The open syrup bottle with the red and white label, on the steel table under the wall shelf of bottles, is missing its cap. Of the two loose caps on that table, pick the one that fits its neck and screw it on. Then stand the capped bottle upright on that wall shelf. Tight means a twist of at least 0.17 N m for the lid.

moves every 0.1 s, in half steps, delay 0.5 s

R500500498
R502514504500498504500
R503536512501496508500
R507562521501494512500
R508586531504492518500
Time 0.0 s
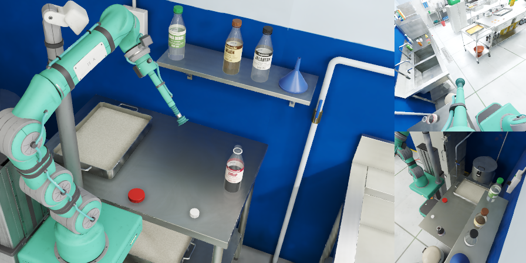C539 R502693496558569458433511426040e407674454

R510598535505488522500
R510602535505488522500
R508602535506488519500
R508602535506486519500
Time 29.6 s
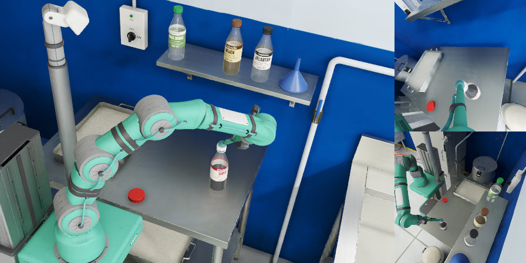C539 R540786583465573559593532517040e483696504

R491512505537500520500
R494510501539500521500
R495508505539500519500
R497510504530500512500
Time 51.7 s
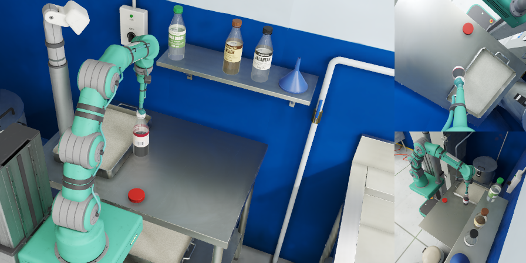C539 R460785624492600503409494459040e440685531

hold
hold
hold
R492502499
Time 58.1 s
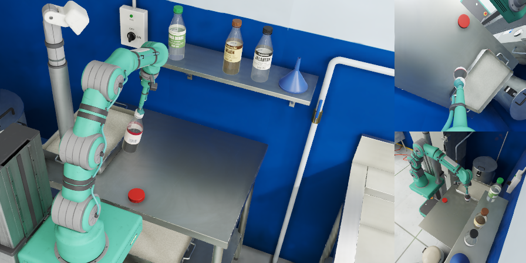C539 R459787625482598508410486459040e443686531

R527478487488498471500
R527480487489500473500
R515484492494500483500
hold
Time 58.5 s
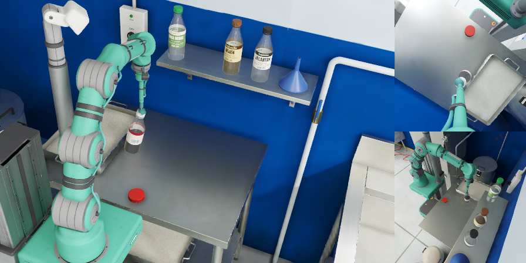C539 R462783624503600498408502460040e438686533

hold
hold
hold
hold
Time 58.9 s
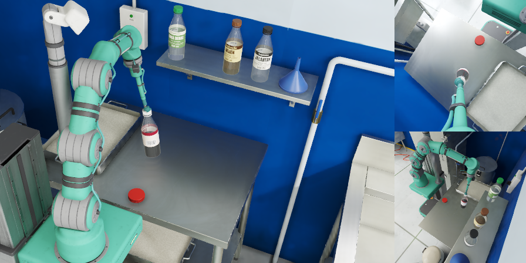C539 R467779622525596490411519458040e434687536

hold
hold
hold
hold
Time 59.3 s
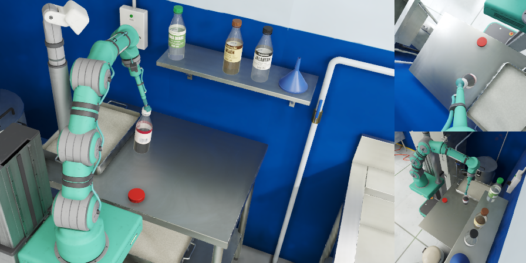C539 R468779622528595489412521458040e433687536

hold
hold
hold
hold
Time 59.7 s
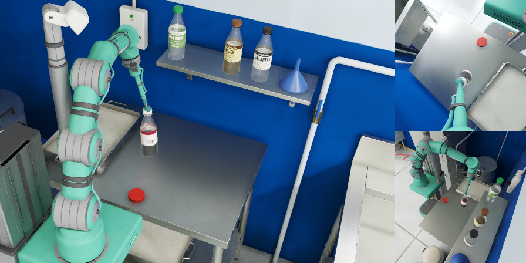C539 R468779622528595489412521458040e433687536

hold
hold
hold
hold
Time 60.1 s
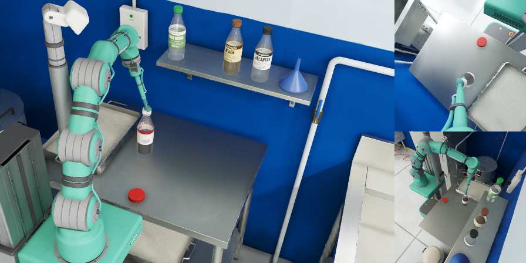C539 R468779622528595489412521458040e433687536

hold
hold
hold
hold
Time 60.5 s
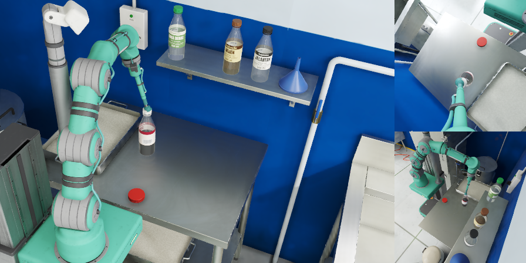C539 R468779622528595489412521458040e433687536

hold
hold
hold
hold
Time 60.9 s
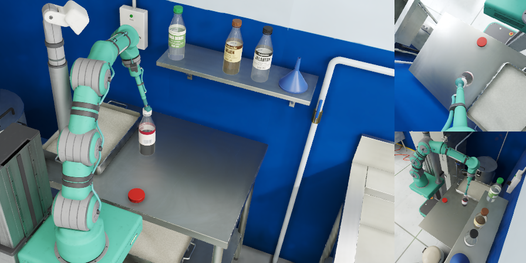C539 R468779622528595489412521458040e433687536

hold
hold
R498494498503502510500
R496494499509502521500
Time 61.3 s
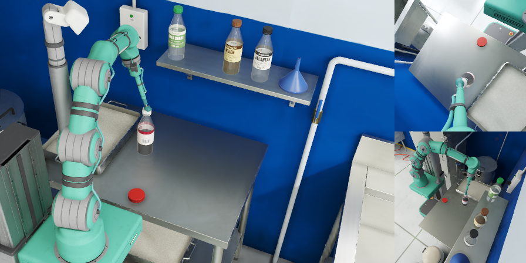C539 R468779622528595489412521458040e433687536

R498494498511500525500
R496494499511500525500
R494494501511500525500
R494494499509506523500
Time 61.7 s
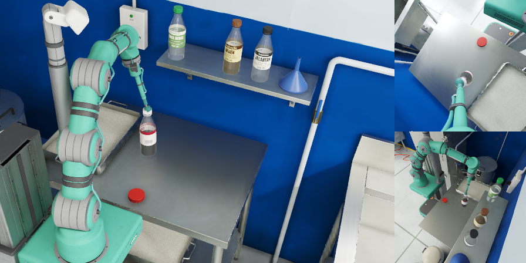C539 R468779622528595489412521458040e433687536

R498494498506534513500
R500494498502566504500
R500494498502578500500
R500496496500580500500
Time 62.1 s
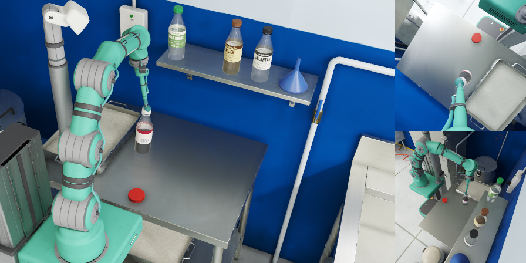C539 R467779622511599496409508460040e438685533

R500496496500582500500
R500496498500582500500
R500494498500580500500
R500496498500580500500
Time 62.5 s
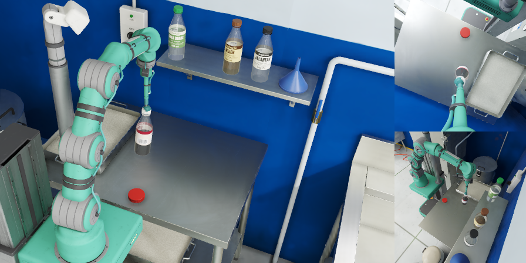C539 R466778622500600500401500485040e440685531

R500496498500582500500
R500494496500582500500
R500494496502580500500
R502494498502580500500
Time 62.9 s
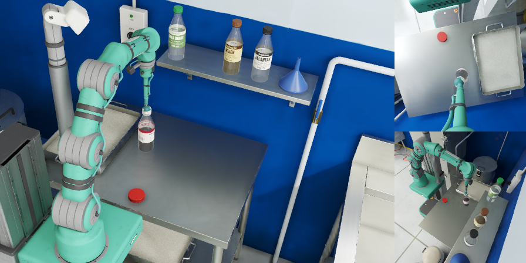C539 R466778622500600500411500546040e440685531

R502494498502580500500
R500496498500582500500
R500496498500582500500
R500496498502580500500
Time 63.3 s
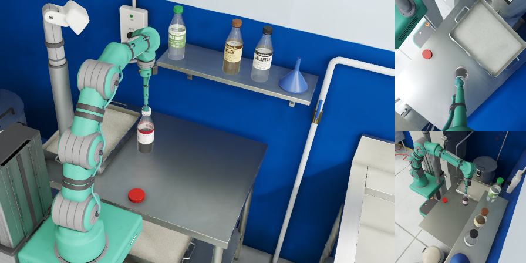C539 R466778622500600499456501590040e440685531

R500494496502580500500
R500494496500582500500
R502496498500582500500
R500496498500574502500
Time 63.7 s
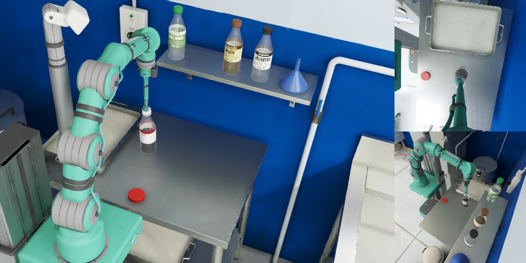C539 R466778622500600500517500599040e440685531

R490498501506546513500
R482500504511516525500
R488498503508502519500
hold
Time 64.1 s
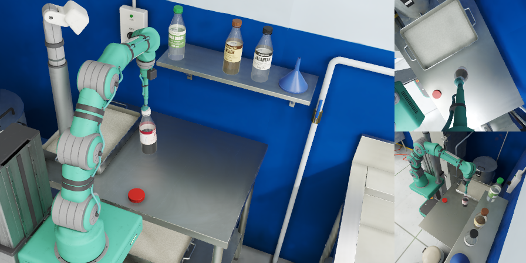C539 R466778622500600500572500570040e440686531

hold
hold
hold
hold
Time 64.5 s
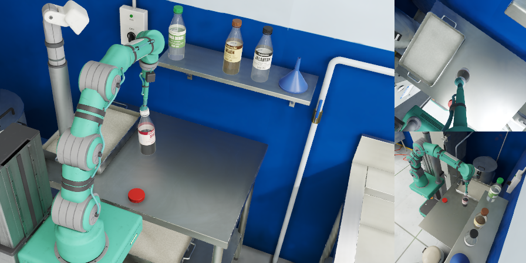C539 R464779623490599504591508540040e442686530

Re498490500
hold
hold
hold
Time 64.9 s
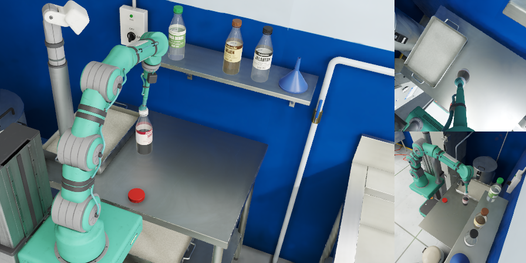C539 R463779623487599505591510540040e443686530

hold
hold
hold
hold
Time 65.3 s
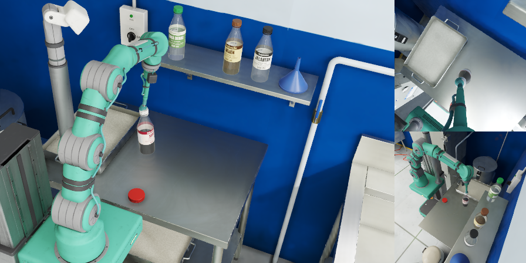C539 R463779623487599505591510540040e443685530

hold
hold
hold
hold
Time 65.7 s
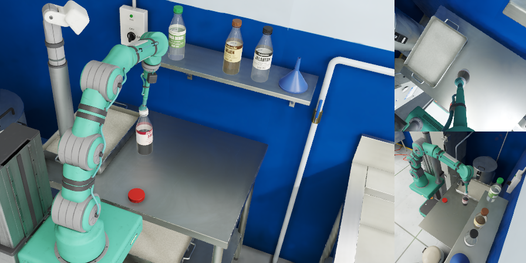C539 R463779623487599505591510540040e443685530

R482504504506500513500
R467512510512500529500
R467516510514500535500
R473516507514500533500
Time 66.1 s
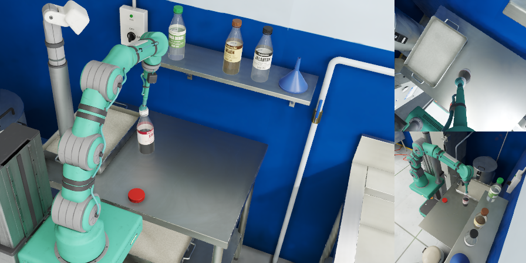C539 R463779623487599505591510540040e443685530

R483512506511500527500
R492506501509500523500
R511504491508500519500
R532498482508500517500
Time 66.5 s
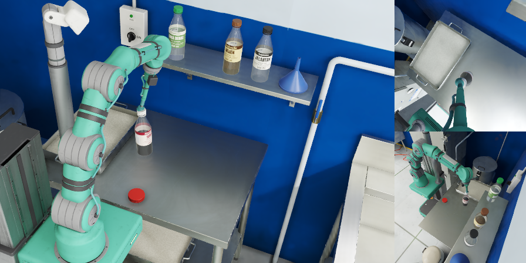C539 R460781625476597509589518541040e444686530

R547496476508500519500
R559500475509500521500
R563506472509500523500
R565508472509500523500
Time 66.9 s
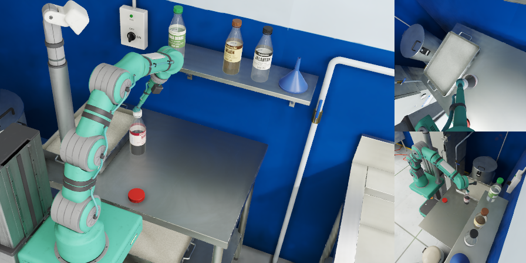C539 R456784627456588517584534543040e449688530

R563512472509500523500
R559516473509500525500
R553518475509500523500
R546520478509500521500
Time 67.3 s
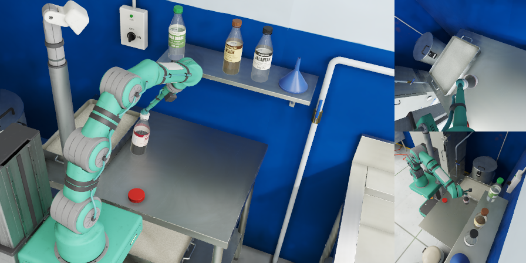C539 R465784623443579523578543546040e458691530

R536520481506500517500
R529518486505500511500
R515510492503500506500
hold
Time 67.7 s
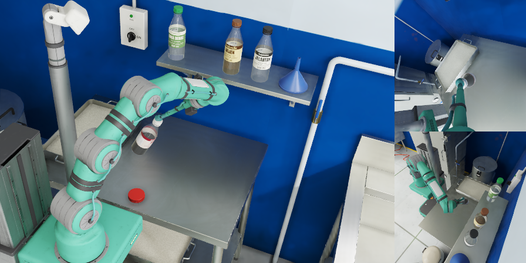C539 R480787617429565528569554549040e473699531

R498498498
hold
hold
hold
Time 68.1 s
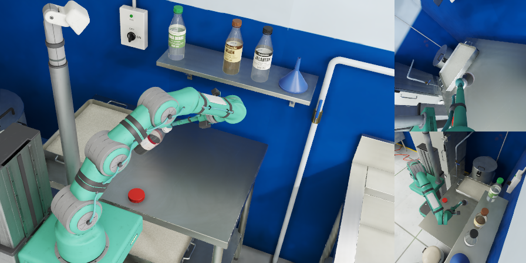C539 R489792613421554531561560552040e483709532

hold
R496498499
hold
hold
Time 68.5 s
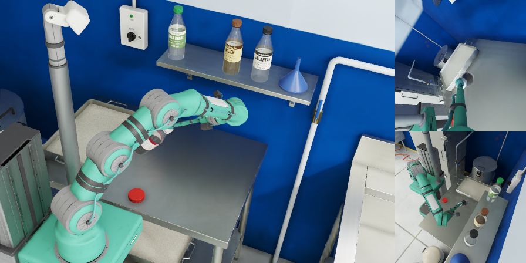C539 R489792613421553531560560552040e484710532

R498498498
hold
R502502498502500502500
R511512495503500508500
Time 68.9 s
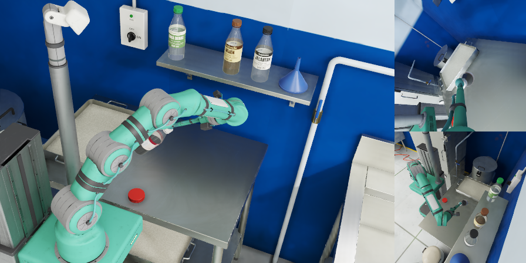C539 R489792613421553531561560552040e484710532

R517524490506500513500
R519532490508500519500
R513538492509500521500
R509542495508500519500
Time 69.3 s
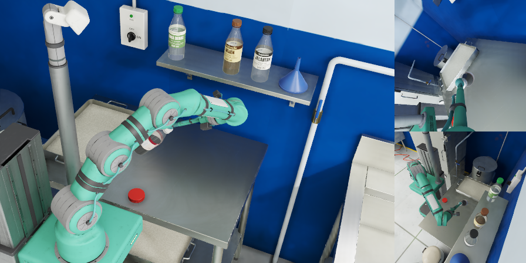C539 R489792613421553531560560552040e484710532

R503540496506502515500
R498540498506502513500
R494538501505500511500
R492538501505500509500
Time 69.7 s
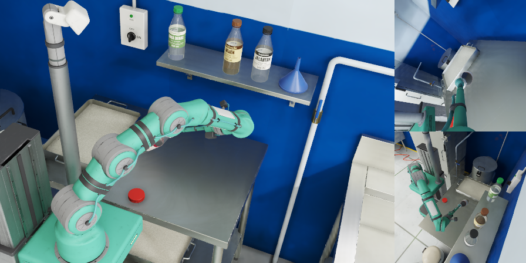C539 R493798612415542533553564555040e490718533

R490534501503500506500
R490532501502500504500
R492528501502500502500
R494524501
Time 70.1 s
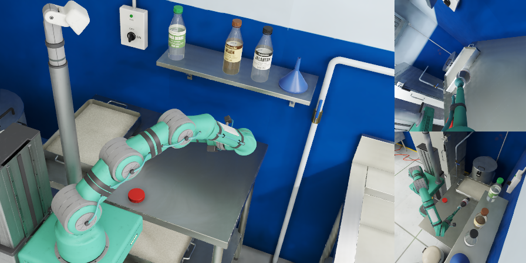C539 R494808611411530535545568558040e497731535

R496516500
R498510498
hold
hold
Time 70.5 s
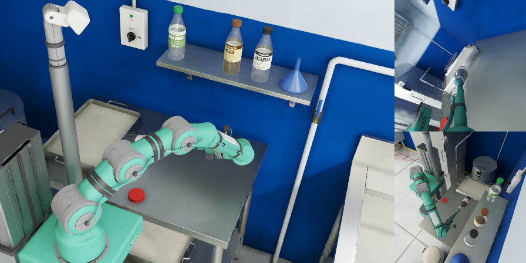C539 R492816612409524535541569560040e499739537

R498500498497500494500
R498506498495500493500
R498520498493500489500
R496528499490500485500
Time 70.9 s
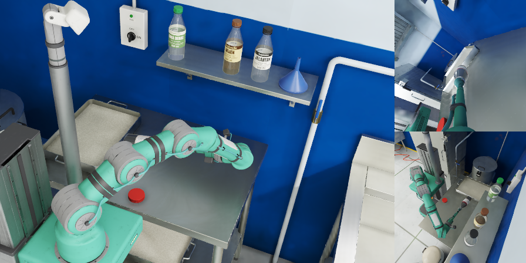C539 R492819612409522536540569560040e500743538

R494530499490500481500
R494528499491500477500
R494528497489500475500
R494524497489498475500
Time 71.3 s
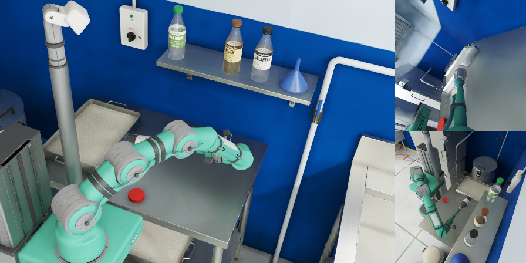C539 R492819612409522536540569560040e500744538

hold
hold
hold
R492514497
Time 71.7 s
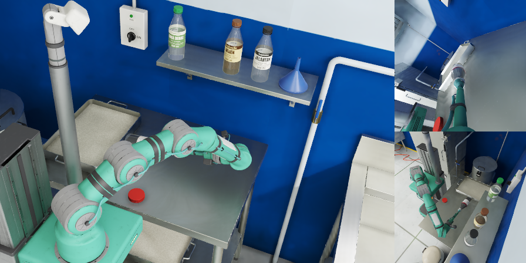C539 R492824613411528536545569557040e500743538

R490518497487498477500
R486522498486498471500
R482526498484498468500
R484526498484498466500
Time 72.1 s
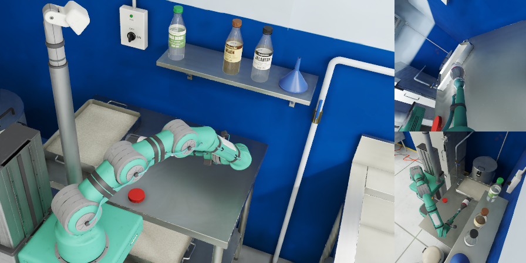C539 R492825612411529536545568558040e500743539

R484528498483498464500
R484528498481498462500
R486528498481498462500
hold
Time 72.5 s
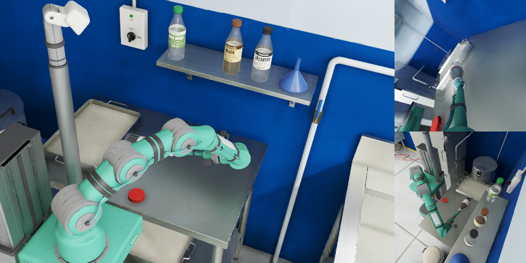C539 R491826613412532536547567557040e499742539

R484518498480500472500
hold
hold
hold
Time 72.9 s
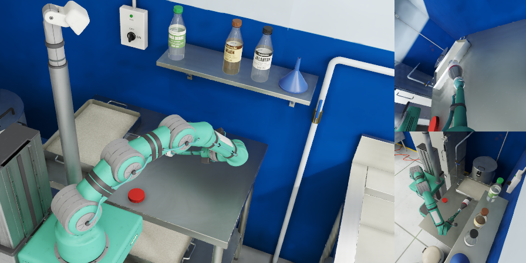C539 R490827613414538535552565556040e497739539

hold
hold
R504488498
R513484492
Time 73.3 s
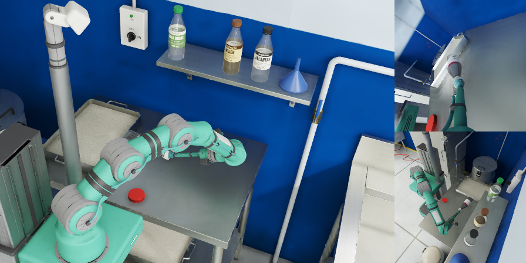C539 R489831612416543533554565554040e496738539

R519480490500504502500
R523480489505506509500
R520492485510510519500
R516504484511514527500
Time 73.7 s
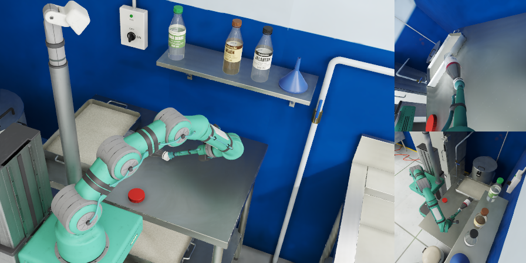C539 R490830612419550532559562552040e494732539

R514508484513516527500
R512506486513514523500
R505502491508508513500
hold
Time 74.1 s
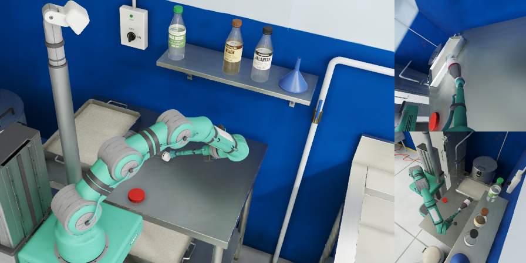C539 R494827610418545535557564551040e496732537

hold
hold
R486504498500506502500
R474508499500512502500
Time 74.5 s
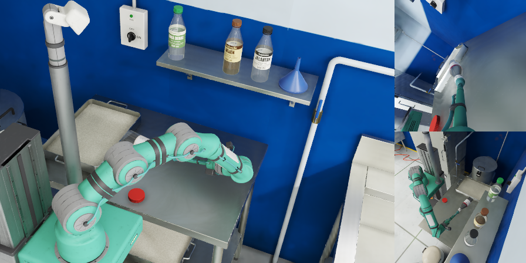C539 R497829607416526547550569551040e503742533

R476504503500510502500
R483500506
R487504506
R489506505
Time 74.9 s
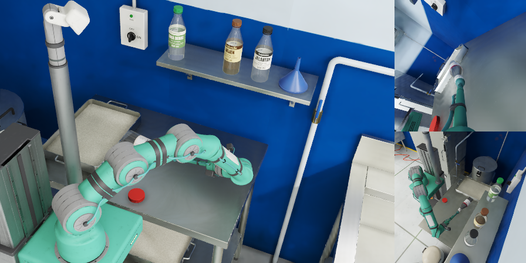C539 R497829608416525548551569551040e503743532

R489504505
R489502507502500500460
R489500505
hold
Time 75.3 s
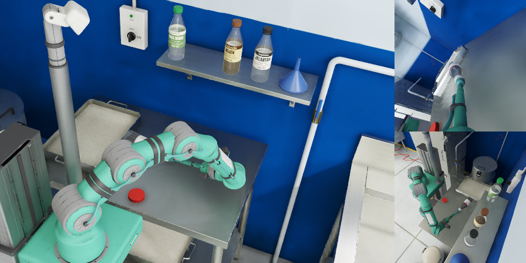C539 R492830608419524553552570548040e501740532

R494498501
hold
hold
hold
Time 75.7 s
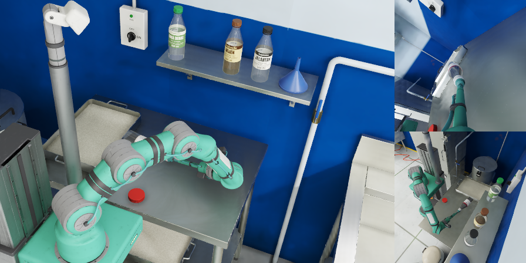C539 R490832610419524553552570549040e501741533

hold
hold
R507494493498500496530
R515492488
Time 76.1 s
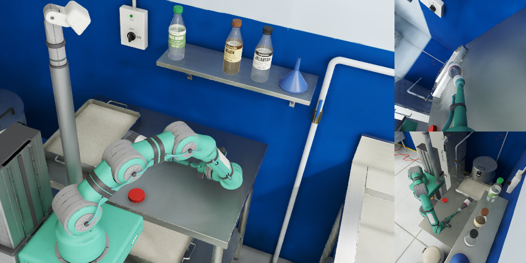C539 R490832610418523553551570549000e500741533

R515488492
R506486499
R499492504
R491500505
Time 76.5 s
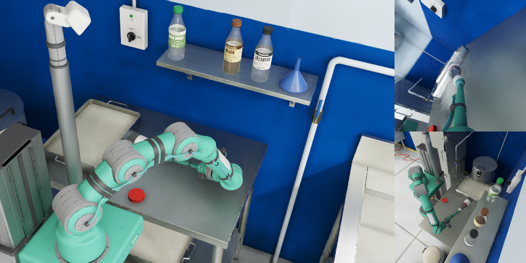C539 R490832610418522553551570550000e501742534

R489500505
R490500503
R492504503
R492506503
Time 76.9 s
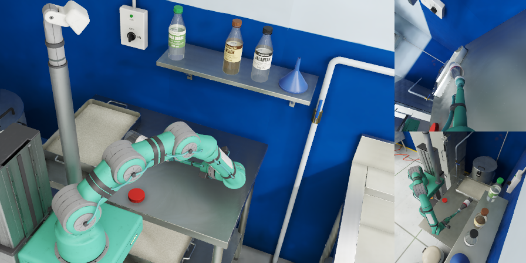C539 R493830609418523553552570549040e501741532

R494506501
hold
hold
R498498498500500498460
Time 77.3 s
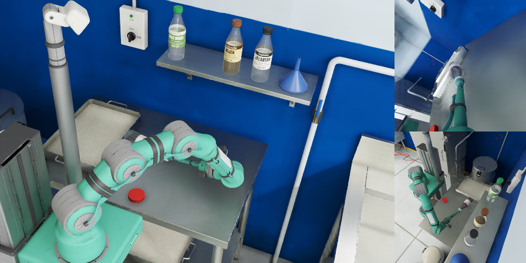C539 R491830610418524553552570549040e501740533

hold
hold
hold
hold
